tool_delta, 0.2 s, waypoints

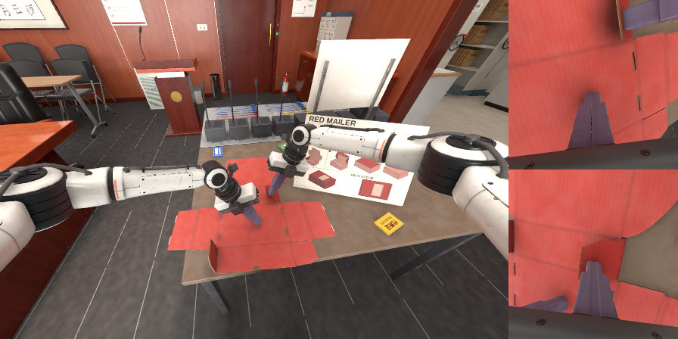R 68 504 430, -31 95 -2, 95 31 8, 0. L 10 536 324, 45 90 3, 89 -45 2, 0. Base. Head -4 42. Camera 553, 0 67 74, 100 0 0

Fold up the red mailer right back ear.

R501485520510500500501 L499494510502499500505 B500500500
